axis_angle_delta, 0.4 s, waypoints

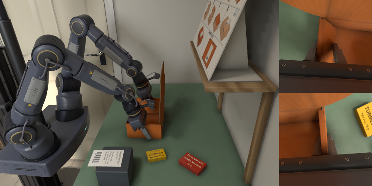R 533 -54 18, 39 0 -92, -1 -100 0, 9. L 532 158 40, 37 1 -93, 2 -100 -1, 36. Base. Camera 647 -762 603, -17 87 -46, 99 16 -7

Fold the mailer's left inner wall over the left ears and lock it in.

right position: 0.1 0.1 -1.1; rotation: -0.02 -0.95 0.31 2.0; gripper: 0.0
left position: 0.4 1.4 -1.7; rotation: -0.04 -0.99 0.11 3.0; gripper: 0.0
base: 0.0 0.0 0.0
